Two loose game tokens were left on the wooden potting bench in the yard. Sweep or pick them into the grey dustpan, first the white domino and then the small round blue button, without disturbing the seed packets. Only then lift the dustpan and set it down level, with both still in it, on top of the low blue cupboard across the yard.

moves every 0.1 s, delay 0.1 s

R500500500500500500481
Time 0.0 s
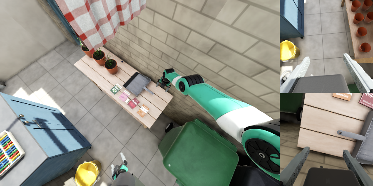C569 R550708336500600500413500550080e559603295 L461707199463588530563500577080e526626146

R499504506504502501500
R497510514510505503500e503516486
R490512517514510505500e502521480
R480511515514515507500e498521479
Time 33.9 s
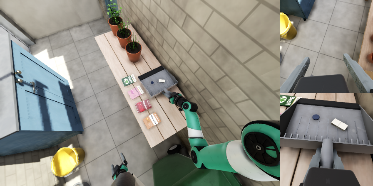C569 R549682318465568564588500548022e571628219 L461707199463588530563500577080e526626146

hold
hold
R499498500501500501500
hold
hold
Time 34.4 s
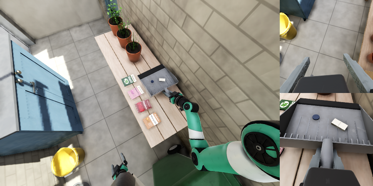C569 R549678318464567566588500548022e571627218 L461707199463588530563500577080e526626146

R500499501 B501500502
B503501508
R500499501502500501500 B507503518
B510506529
B513508539
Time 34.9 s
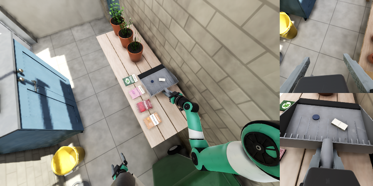C569 R549678318464566566588500548022e571627218 L461707199463588530563500577080e526626146

B515509549
B518511557
B521512564
B523514570
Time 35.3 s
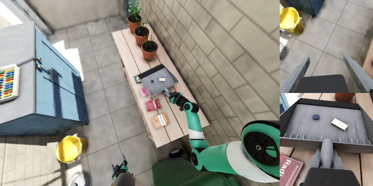C569 R549678318464566566588500548022e571627217 L461707199463588530563500577080e526626146

B524515576
B525517581
B526517585
B527517587
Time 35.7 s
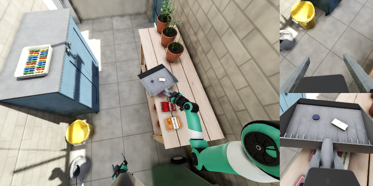C569 R549678318464566566588500548022e571627217 L461707199463588530563500577080e526626146

B528517587
B528517586
B527517585
B525517582
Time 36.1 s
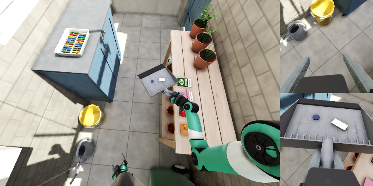C569 R549678318464566566588500548022e571627217 L461707199463588530563500577080e526626146

B524516578
B523514572
R500499500501500500500 B521513566
B519511559
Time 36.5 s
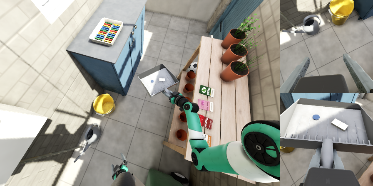C569 R549679318464566566588500548022e571627217 L461707199463588530563500577080e526626146

B516510551
B513508541
B510506531
B507504522
